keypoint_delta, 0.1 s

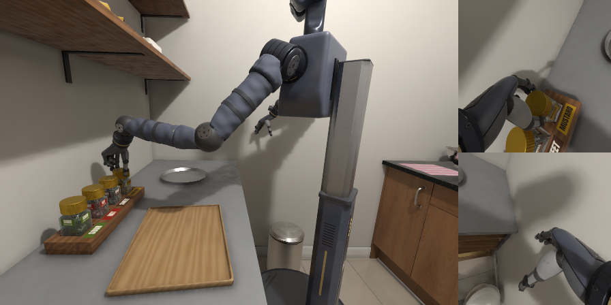R 236 174 1387, 0 100 0, -78 0 63, 96, tips 15 -12 123, 21 106 124, 4 106 125, -13 107 122, -28 104 102. L -434 269 794, 0 100 -1, 82 -1 -57, 51, tips 15 -13 124, 23 -80 125, 5 -78 125, -10 -40 61, -21 -40 54. Base. Camera 395, 1 22 98, 100 -2 0

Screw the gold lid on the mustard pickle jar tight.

R500500500 L499500499473500495530500509t501476496i499514498m500514496r500500498l500500498 B500500500
